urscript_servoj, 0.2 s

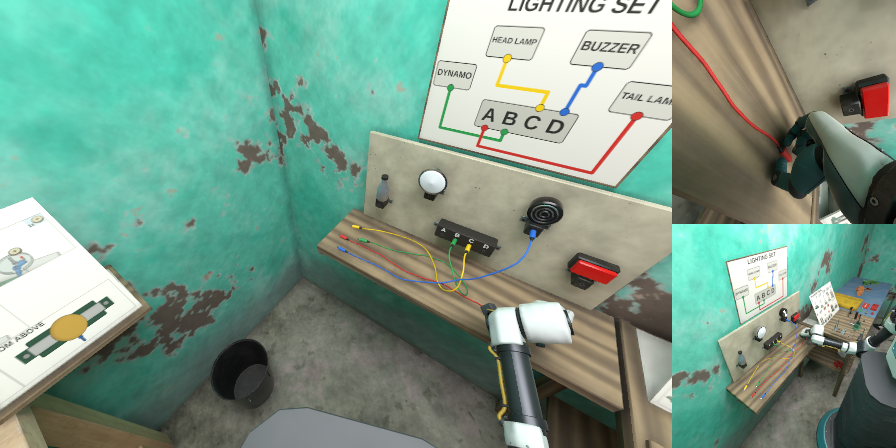R joints 11 15 92 -21 -70 17, 474 -431 1, -12 -42 -90, 93 -36 4, 10, tips 18 29 107, 18 64 108, 7 44 74, -10 40 66, -22 39 60. Torso joints 342. Base. Head 13 41. Camera 92 14 649, 71 17 -68, 22 -98 -1
servoj([0.1852, 0.2584, 1.5976, -0.3742, -1.2270, 0.2909])
rq_move(229)
set_thumb([0.018, 0.029, 0.107])
set_index([0.018, 0.064, 0.108])
set_middle([0.007, 0.044, 0.074])
set_ring([-0.010, 0.040, 0.066])
set_little([-0.022, 0.039, 0.060])
set_torso([0.342])
set_base([0.000, 0.000, 0.0000])
set_head([0.2190, 0.7143])

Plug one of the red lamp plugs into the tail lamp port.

servoj([0.1804, 0.2553, 1.5825, -0.3801, -1.2069, 0.2997])
set_base([0.000, 0.000, 0.0001])
set_head([0.2186, 0.7160])
